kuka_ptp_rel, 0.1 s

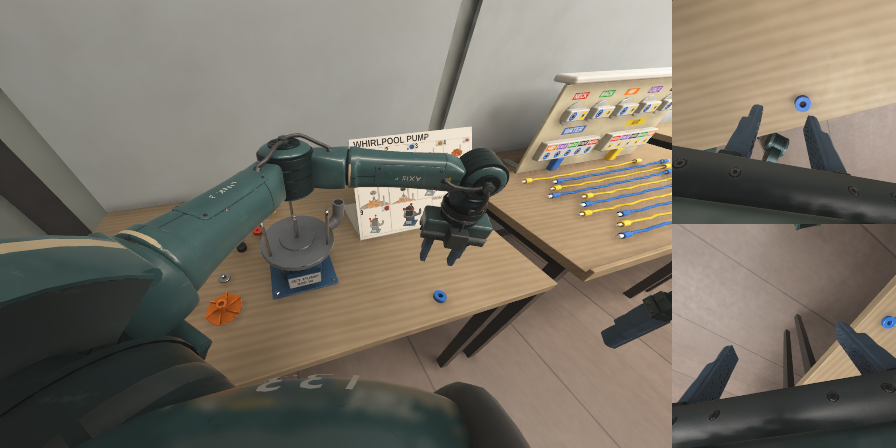R joints -27 133 25 119 -60 65 -138, 383 -279 206, 0 0 -100, 0 100 0, 110. L joints 87 11 -88 80 -96 91 85, 492 -1 129, 4 2 -100, 27 -96 -1, 47. Torso joints 331. Base. Head 29 41. Camera 103 40 507, 66 36 -66, 48 -88 0

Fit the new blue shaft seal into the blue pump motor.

L: PTP_REL {A1 -1.68, A2 -2.28, A3 -0.83, A4 -2.83, A5 -0.66, A6 -1.45, A7 -1.47}
